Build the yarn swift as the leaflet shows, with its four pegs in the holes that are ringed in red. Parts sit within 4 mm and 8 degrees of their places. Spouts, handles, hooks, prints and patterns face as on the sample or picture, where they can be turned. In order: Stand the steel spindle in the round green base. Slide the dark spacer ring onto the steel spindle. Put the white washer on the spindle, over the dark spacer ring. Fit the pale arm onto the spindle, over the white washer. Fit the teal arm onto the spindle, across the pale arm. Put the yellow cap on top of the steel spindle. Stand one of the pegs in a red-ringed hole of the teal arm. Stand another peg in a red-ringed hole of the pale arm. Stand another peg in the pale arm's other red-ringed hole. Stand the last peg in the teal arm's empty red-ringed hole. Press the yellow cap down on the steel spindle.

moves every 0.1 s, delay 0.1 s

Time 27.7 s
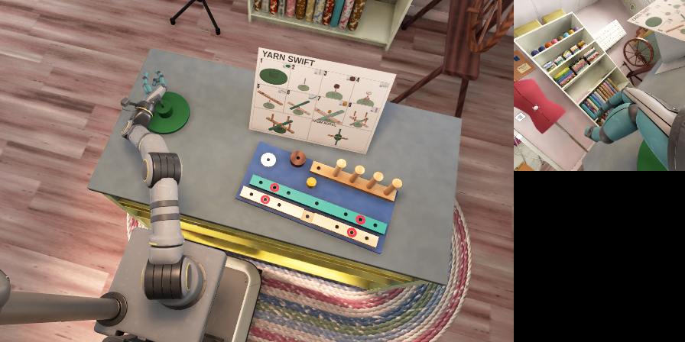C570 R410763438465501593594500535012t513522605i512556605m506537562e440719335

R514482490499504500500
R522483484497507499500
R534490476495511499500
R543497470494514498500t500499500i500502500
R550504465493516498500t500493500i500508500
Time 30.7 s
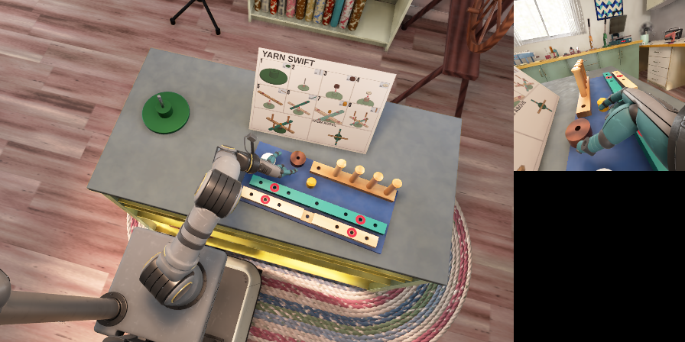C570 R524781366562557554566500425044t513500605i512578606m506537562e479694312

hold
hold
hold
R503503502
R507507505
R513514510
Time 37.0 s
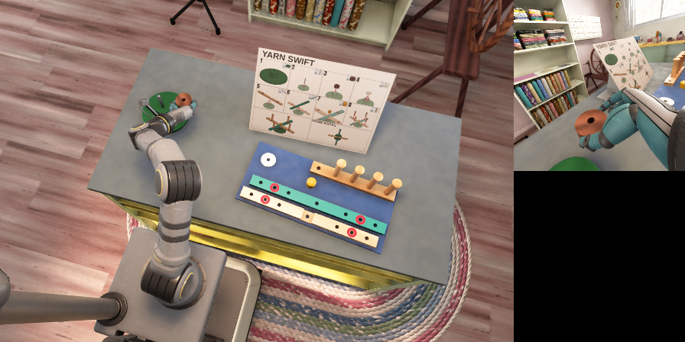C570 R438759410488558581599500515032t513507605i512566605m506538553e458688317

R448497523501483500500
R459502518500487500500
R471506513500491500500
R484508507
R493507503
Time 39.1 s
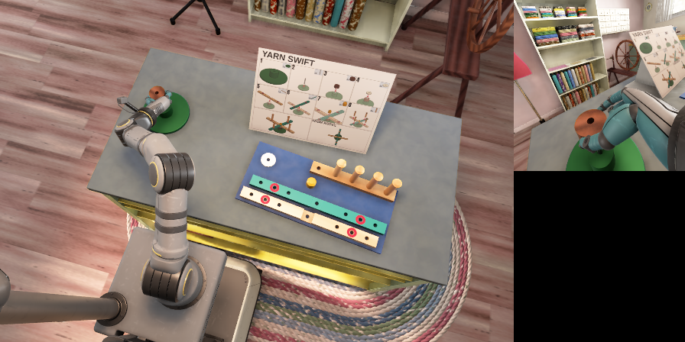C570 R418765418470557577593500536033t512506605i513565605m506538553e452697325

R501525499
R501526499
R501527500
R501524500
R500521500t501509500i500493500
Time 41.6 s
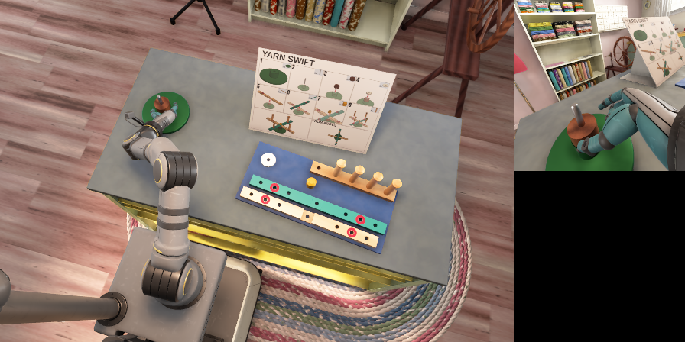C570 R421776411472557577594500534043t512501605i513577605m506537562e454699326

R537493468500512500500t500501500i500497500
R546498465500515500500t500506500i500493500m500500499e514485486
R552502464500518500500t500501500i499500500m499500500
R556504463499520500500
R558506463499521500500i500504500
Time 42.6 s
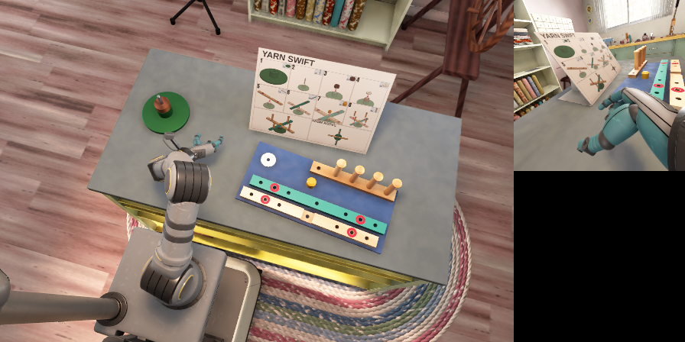C570 R463777385510557582599500487042t513502605i513576605m505537562e463690317

R559506464499522500500e517498489
R559506464500522500500e516498489
R557506465500521500500e515499490
R555507468500520500500e516501492
R549509474500517500500
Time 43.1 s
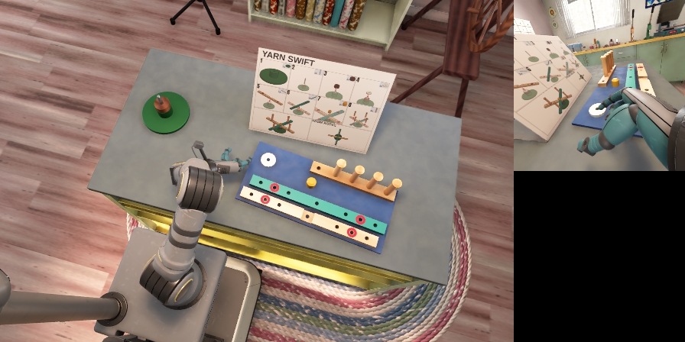C570 R490780370536557574590500456042t513502605i513577605m506537562e471689312

R541510480500514500500
R530510487500510500500
R519508494
R510505498
R504503500
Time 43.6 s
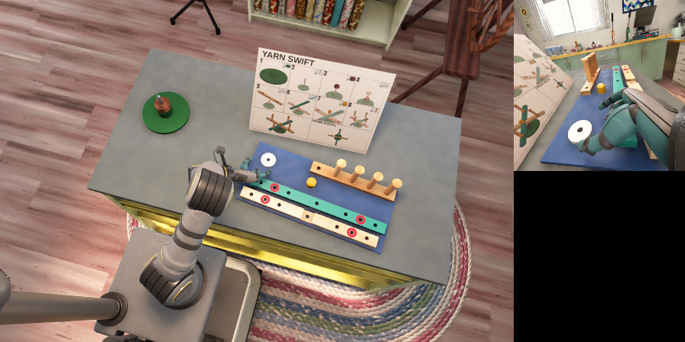C570 R502783364546557568583500444042t513502605i513577605m506537562e475691312

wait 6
R500500501
hold
hold
R500500500
hold
hold
R502503503
R505507507
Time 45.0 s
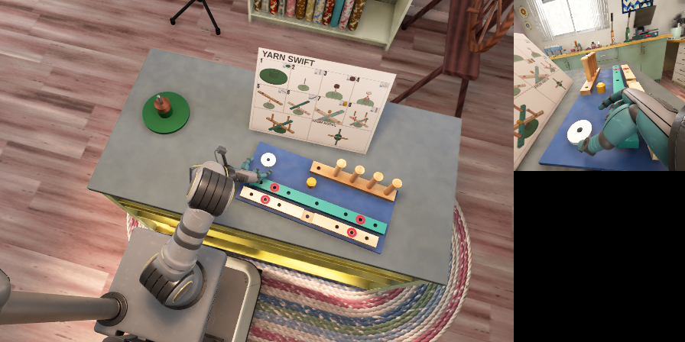C570 R502784364546557568583500444042t513502605i513577605m506537562e475691312

R510514513499501500500
R513519517
R514520518
R513518516
R509513512
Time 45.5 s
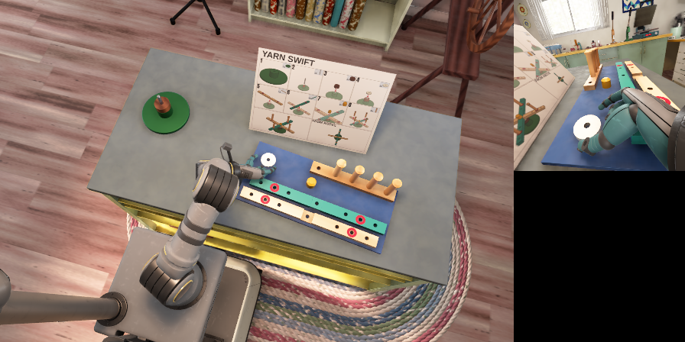C570 R507791371547558567582499443042t513502605i513577605m506537562e478699317

R506508508
R503504504
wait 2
Rt500502500i500497500
Rt500504500i500495500
Rt499504500i500495500
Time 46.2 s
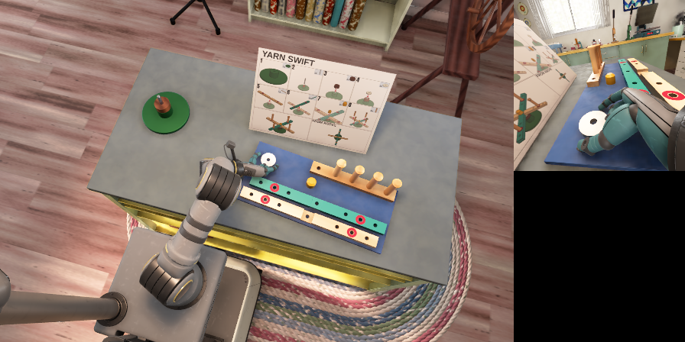C570 R508793373546557567583500444041t514502605i513575605m506537562e478701318

Rt499504500i500495500
Rt499504500i500495500
Ri500495500
Rt499504500i500495500
Rt499504500i500495500
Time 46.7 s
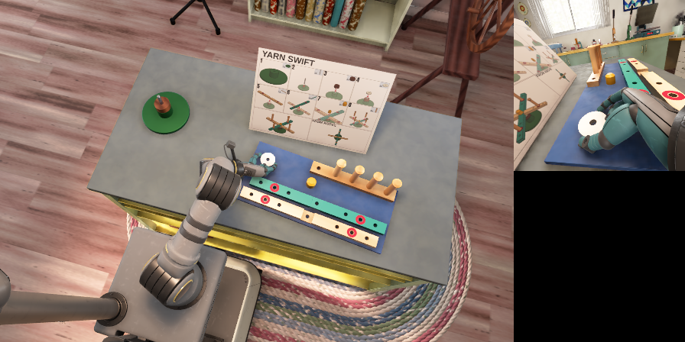C570 R508793373546557567583500444033t514506605i513568605m506537562e478701318

Rt499501500i500498500
Rt499505500i500495500m500500499
Rt499510500i500491499m500500497
Rt500511500i501489499
Rt500512499i501489498m500500497
Rm500500497
hold
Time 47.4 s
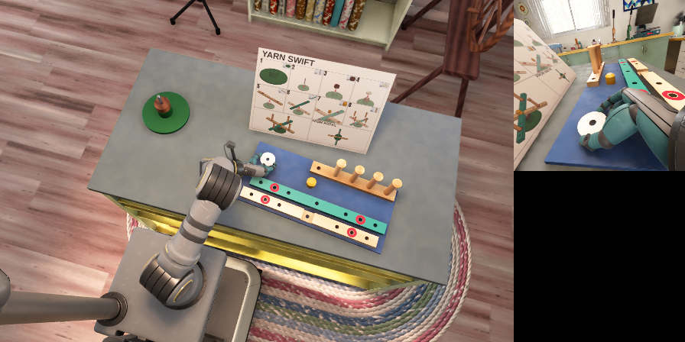C570 R508793373546557567583500444031t514508605i513566605m506537559e478701318

Rt499512499m500500497
hold
hold
Rm500500498
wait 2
R501498500m500501498
R501495500
R501490500
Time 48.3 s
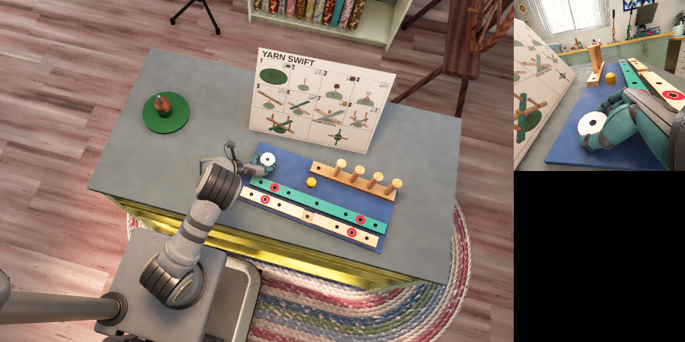C570 R508793373546558567583500444031t514508605i513566605m506537554e478701318

R499486501
R497481502500499500500
R493477504500498500500
R484475509500495500500
R473476514500492500500
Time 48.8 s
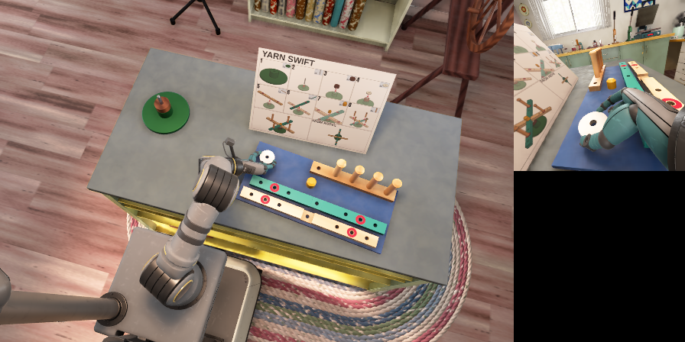C570 R507786373546558568583500445031t513508605i513566605m506538553e476695315

R459478521500488500500e487487496
R450480526500485500500t502512499
R443481530500483500500
R440481532500482500500
R439481533500482500500
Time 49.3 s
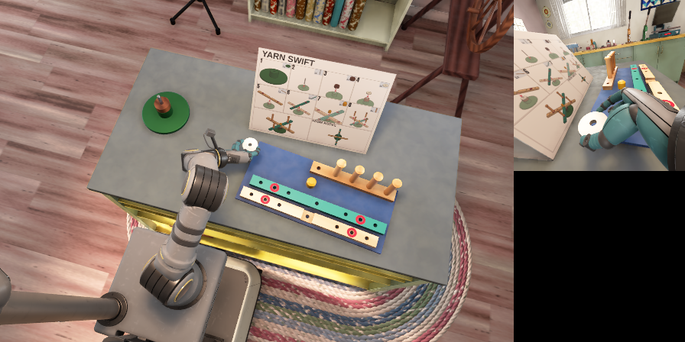C570 R491778381534558574591500458031t513508605i513566605m506538553e471691314

R440481533500481500500
R440480532501481500500
R440479532501480501500e487496503
R440479533501479501500
R441479533500479501500
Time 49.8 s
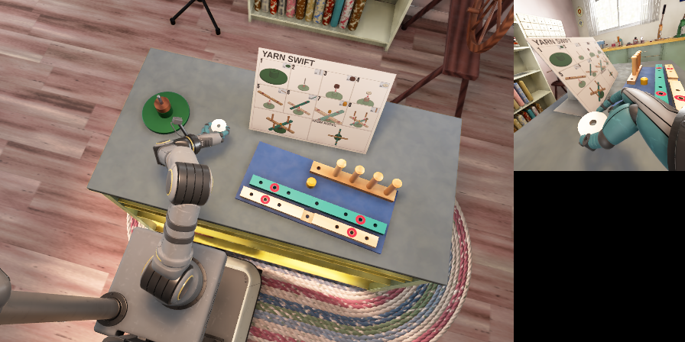C570 R465771394514557581599500483031t514508605i513566605m506538553e464689316

R441479533500478500500
R441479532500478500500
R440481533500478500500
R441485533500480500500
R444491531500482500500
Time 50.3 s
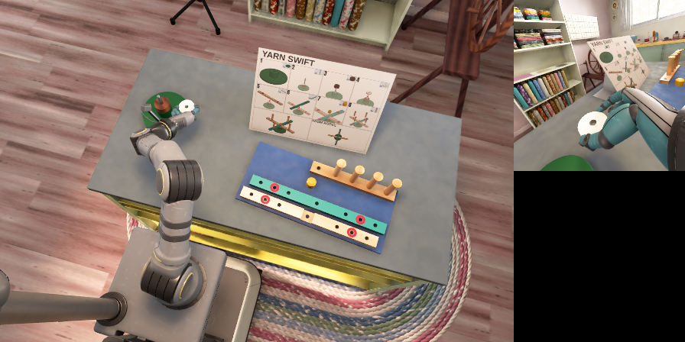C570 R437762408487558581599500516031t514508605i513566605m506538553e457689319

R449497528501484500500e490517516
R460504522501487500500
R471508516501491501500
R484509509
R493508504
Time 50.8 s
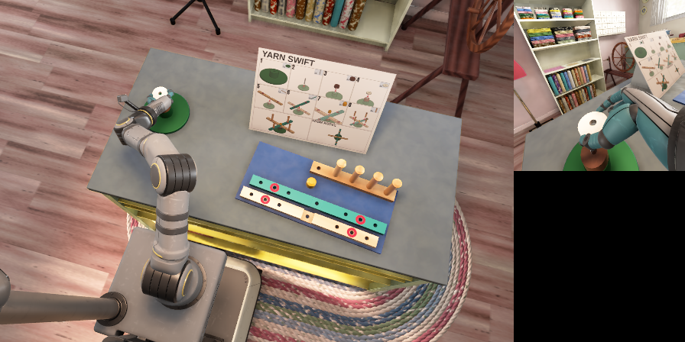C570 R418762418472557577594500534031t514508605i513566605m506538553e453696324

R499505501500499500500
hold
R501500500
hold
hold
hold
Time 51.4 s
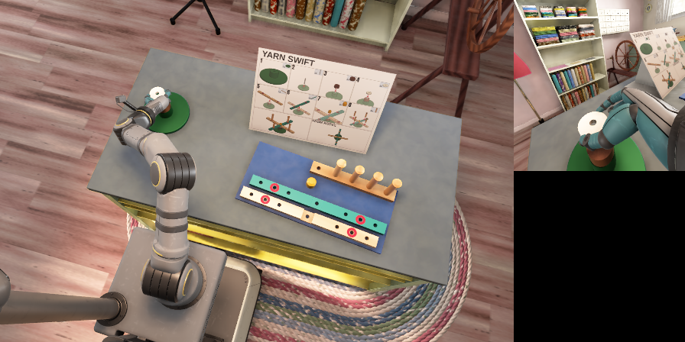C570 R417764418471557577593500536031t514508605i513566605m506538553e453697325

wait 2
R501501500
R501503500
R501505499
R501507499
R501509499
R501512500
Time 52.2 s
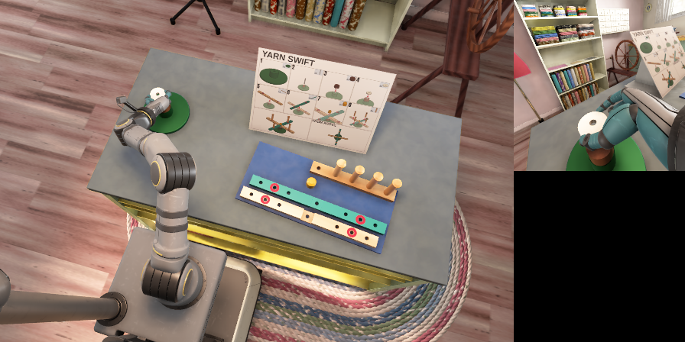C570 R417765418471557577593500536031t514508605i513566605m506538553e453698326

R501517500
R501522500
R501524500
R501523500t499509499i500492499
R501517500t500503500i500497500
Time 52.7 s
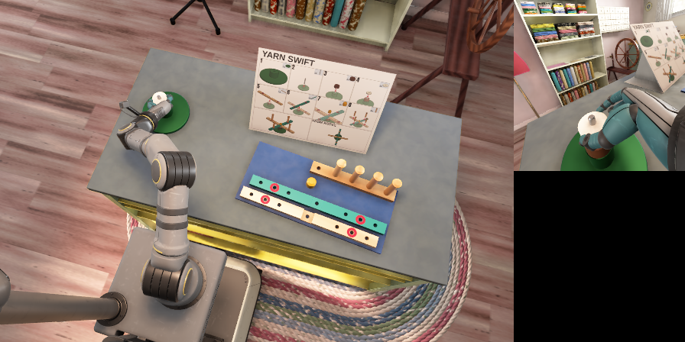C570 R417773418471557577593500536031t514508605i513566605m506538553e452702329

R500511500t500499500i500501500
Ri500501500
Rt500498500i500502500
Rt500498500i500502500
Rt500494500i500507500m500500501
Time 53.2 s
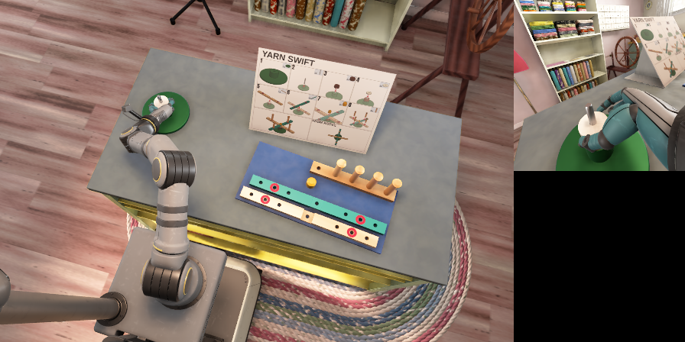C570 R417777418471557577593500536034t514506605i513568605m506538553e452704330

Ri500508500m500499505
Rt499497500m500498506
Rt499500500i500503500m500499506
Rm500500505
hold
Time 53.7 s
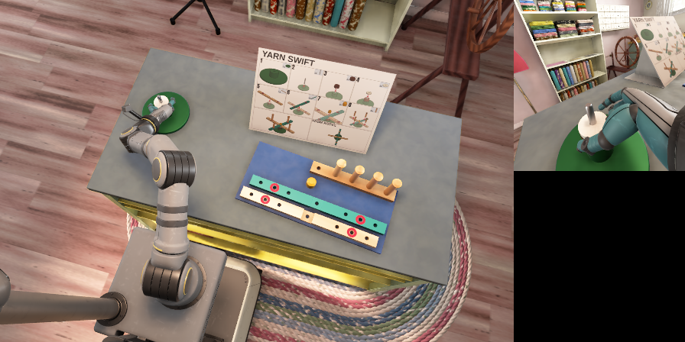C570 R417777418471557577593500536042t513502605i513576605m506536560e452704330

hold
R502498498m500500501
R503496495
R504493491
R506490486
R510486481500499501500
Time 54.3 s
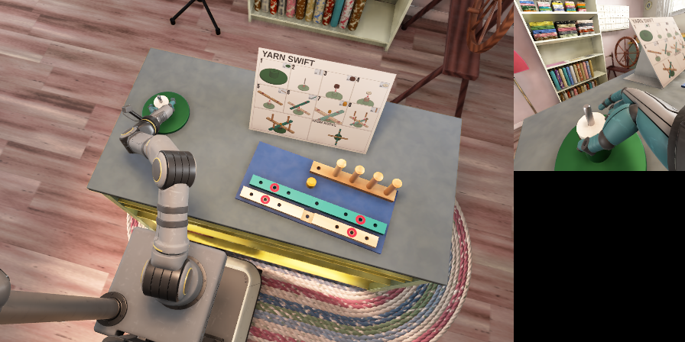C570 R418776417471557577593500536042t513502605i513576605m506536562e452703329

R515484476500498500500
R525486473499494500500
R534490470499491499500t500502500i500496500e526471471
R546496468498486499500t500504500i500494500
R553500466498483498500
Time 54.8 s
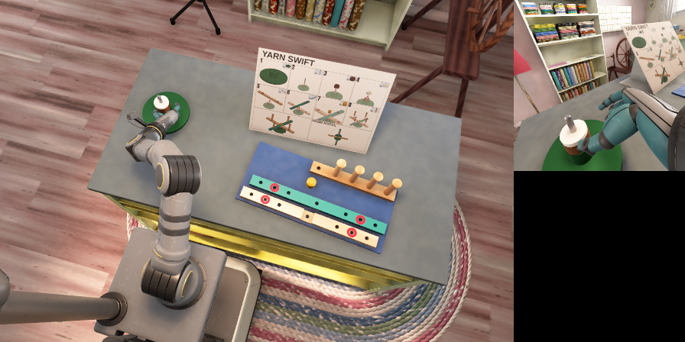C570 R426771407466558574591500542040t513503605i513575605m506536562e461691319

R559504465498480498500t500503500i500495500
R562506464498480498500t500503500
R562507463497480498500t500503500
R562507462497480498500t500503500e546498452
R561506461497481497500t500500499i500498500e549505448
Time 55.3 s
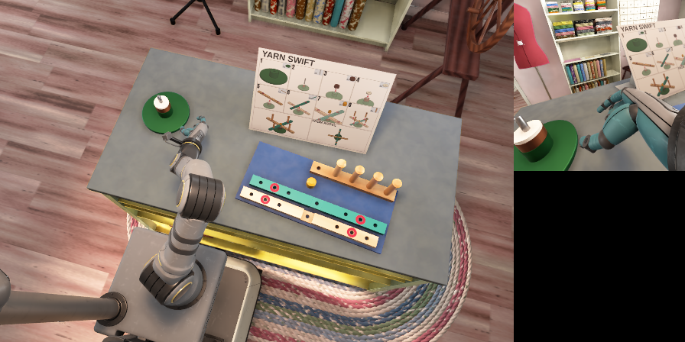C570 R450772393449561561576499564032t513508605i513569605m506536562e477684302

R561506461498483497500t500504500i500494500m500500499
R561505460499484497500t500501500i500499500m500500501
R559505461499485498500t500502500i500502500
R553504464499488498500
R546503469499491498500i500502500
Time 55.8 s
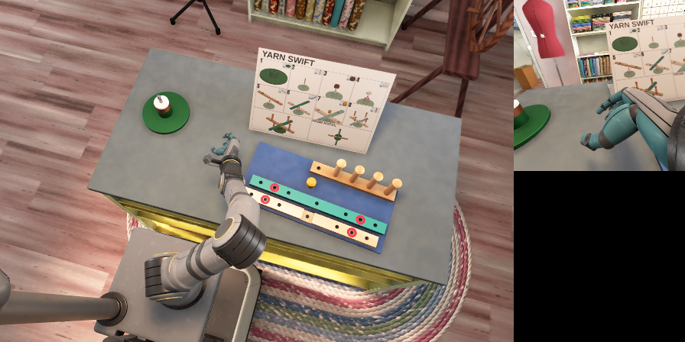C570 R473775377438564546559499581029t513510604i513567605m506536562e499694276

R542502473500493497500e535593414
R546501471500494497500e520612414
R552501466500494497500e503611427
R556501460500493497500e488591444
R556502457500493498500e482566461
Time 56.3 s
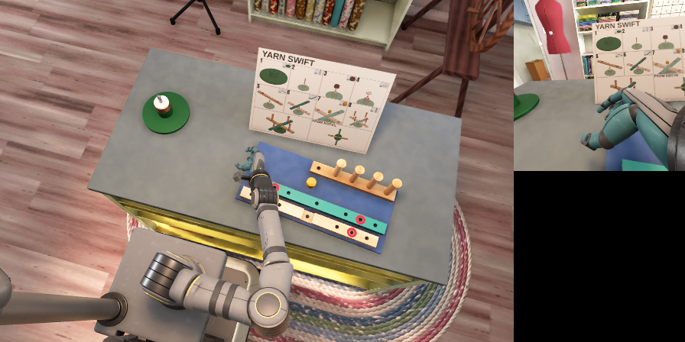C570 R490776367437566540552498586029t513511604i513568605m506536563e508725249

R555503456500493498500e483545475
R554503456499494498500e486532484
R555503457499495498500e490521490
R555503457499496498500
R555503457499496498500
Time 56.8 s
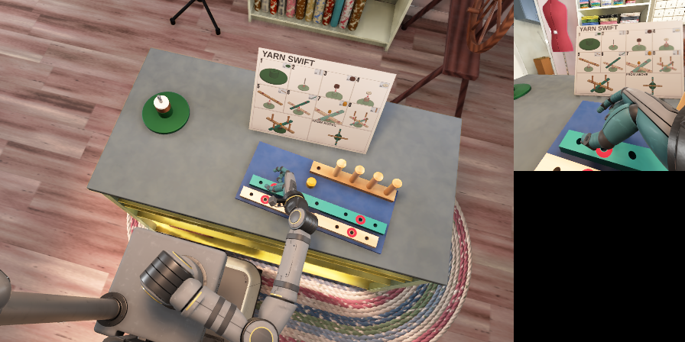C570 R516777348436568534544496590029t513511604i513568605m506536563e501746237

R555503457499496498500
R556504457499496498500e503504507
R556504457500497498500e507503512
R553505459500497498500e509500515
R549507463499497498500e512498520
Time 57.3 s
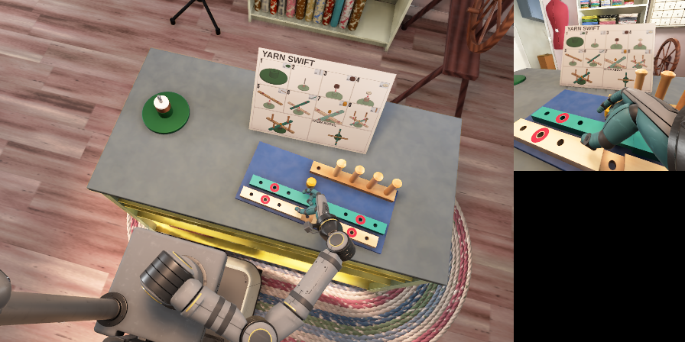C570 R537778332436570531540496592029t513511604i513568605m506536563e502748239

R540508469499497498500
R531509476499497498500
R519509485
R509508492
hold
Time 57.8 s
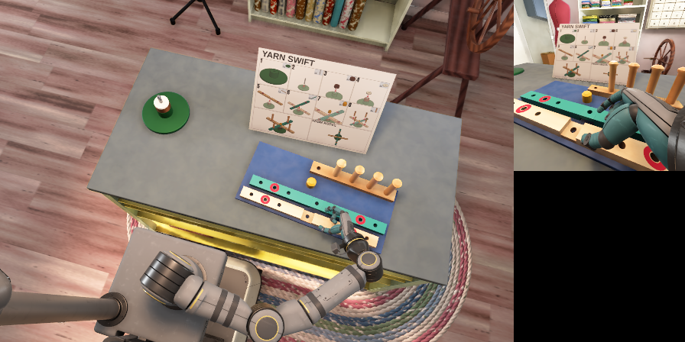C570 R553782320436571528536495593029t513511604i513568605m506536563e506747246

hold
hold
R500500501
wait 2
R498505502
R495511502
R492519504
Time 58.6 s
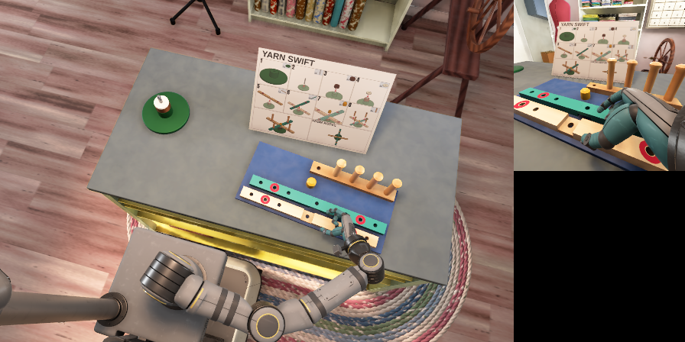C570 R553784319436572528535495593029t513511604i513568605m506536563e506748247

R490524504e497506496
R491522504e498504497
R494516503t500503500i500497500
R497509503t500505500i500495500
R499504503t500505500i500495500
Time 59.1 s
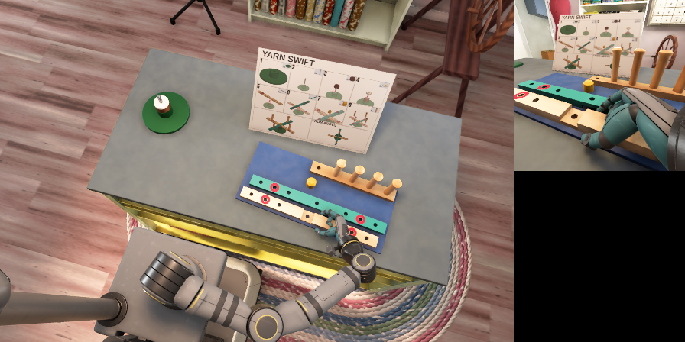C570 R550792320436572528535495593027t513512604i513567605m506536563e505750245

R500502504t500504500i500495500
Rt500504500i500501500
R500502503t500504500i500501500
hold
R500502502t500504500
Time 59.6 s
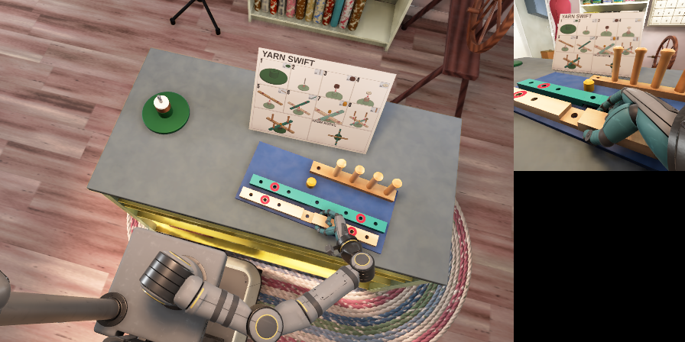C570 R550792321437572528535495593020t513517604i513565605m506536562e505750246

hold
Rt500504499i501494499
Rt501515496i502483497m500500498
Rt502525491i503473492m500500497
Rt502528490i503472491
Rt502529489m500500497
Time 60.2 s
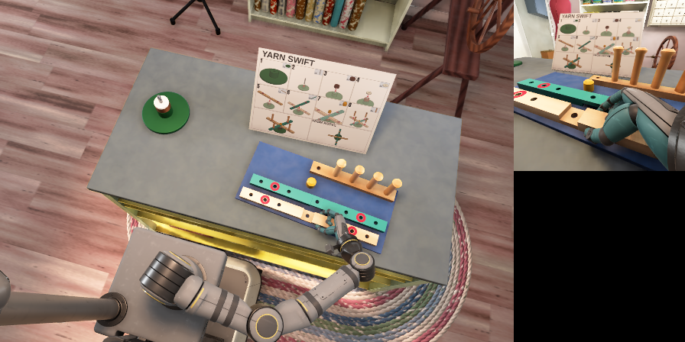C570 R550792321437572528535495593016t513520604i512561605m505537560e505750246

Ri504473491
Rt503529489m500500497
hold
R500501501
R500499501m500500497
R500496501500500501500
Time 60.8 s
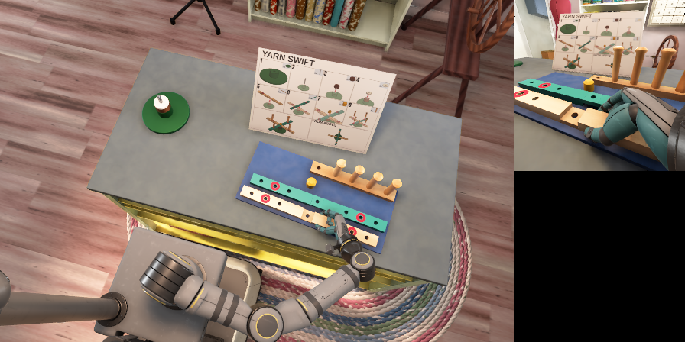C570 R550792321436572528535495593016t513520604i512561605m505537557e505750246

R500492501500500502500
R500487501501500503500t502526491i505475492m500500498
R500482501501500503500t500518495i503483496
R499479502501500504500t501519495i503482496m500501498
R496476503501500504500t502522493i502479494
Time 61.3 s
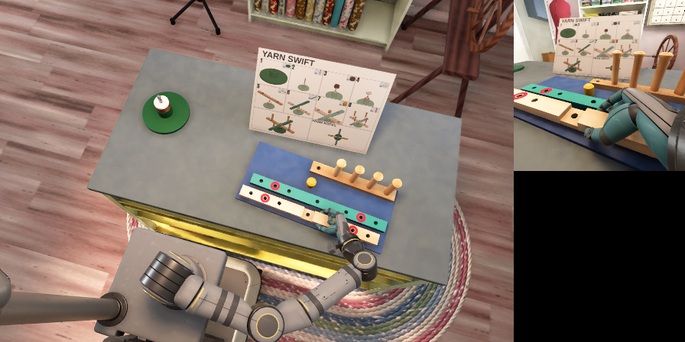C570 R550787321434570529535495593017t511520604i513562605m505537553e506748246

R491476508502500504500t504525492i503476493
R483477513502500504500t505528490i504473491
R474479520t504529489i503472490e494497487
R464482527501499502500e493499486
R455484534t505529489e493501487
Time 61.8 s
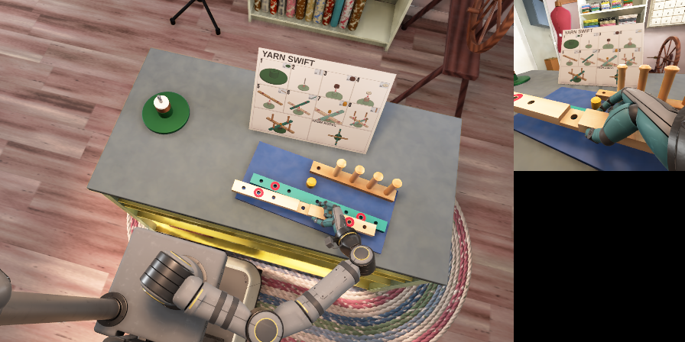C570 R543778327431566529535495593016t511520604i511562605m505538552e504746242

R448486539
R444487542500499501500
R443488544
R442489545e502493501
R442489545
